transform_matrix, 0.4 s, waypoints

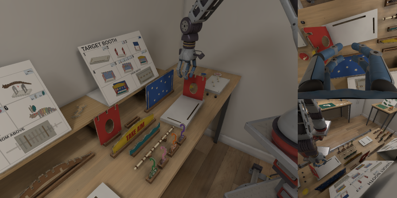R 391 -518 996, 1 2 -100, 88 48 2, 20, tips 19 -18 147, 18 18 146, -18 18 146, -18 -18 147. Base. Camera 783 239 1387, -20 -81 -55, -97 25 -2
matrix: -0.480 0.877 0.007 0.391 0.877 0.480 0.019 -0.518 0.013 0.015 -1.000 0.996; gripper: 0.020; thumb: 0.019 -0.018 0.147; index: 0.018 0.018 0.146; middle: -0.018 0.018 0.146; ring: -0.018 -0.018 0.147
base: 0.000 0.000 0.000

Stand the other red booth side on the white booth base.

matrix: -0.006 1.000 0.008 0.528 1.000 0.006 0.014 -0.454 0.014 0.008 -1.000 0.996; thumb: 0.019 -0.018 0.146
